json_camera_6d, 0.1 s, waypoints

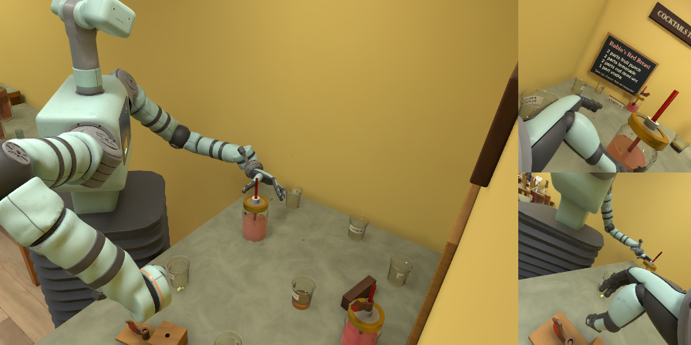R -239 264 805, -31 71 63, 19 -60 78, 40, tips 13 13 104, 20 66 106, 5 66 105. L 11 70 1181, -21 68 -70, -98 -14 16, 81, tips 13 20 98, 17 -96 101, 4 -100 99. Camera 759, 5 -86 -51
{"right": {"position": [-0.239, 0.264, 0.805], "rotation": [-0.931, -0.360, -0.052, 0.188, -0.600, 0.777], "gripper": 0.040, "thumb": [0.013, 0.013, 0.104], "index": [0.020, 0.066, 0.106], "middle": [0.005, 0.066, 0.105]}, "left": {"position": [0.011, 0.070, 1.181], "rotation": [-0.008, -0.720, -0.693, -0.978, -0.139, 0.155], "gripper": 0.081, "thumb": [0.013, 0.020, 0.098], "index": [0.017, -0.096, 0.101], "middle": [0.004, -0.100, 0.099]}}

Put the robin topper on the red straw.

{"right": {"position": [-0.259, 0.295, 0.795], "rotation": [-0.891, -0.443, 0.102, 0.345, -0.513, 0.786], "gripper": 0.040, "thumb": [0.013, 0.013, 0.104], "index": [0.020, 0.066, 0.106], "middle": [0.005, 0.066, 0.105]}, "left": {"position": [0.011, 0.070, 1.181], "rotation": [-0.008, -0.721, -0.693, -0.978, -0.139, 0.155], "gripper": 0.081, "thumb": [0.013, 0.020, 0.098], "index": [0.018, -0.099, 0.098], "middle": [0.004, -0.100, 0.100]}}
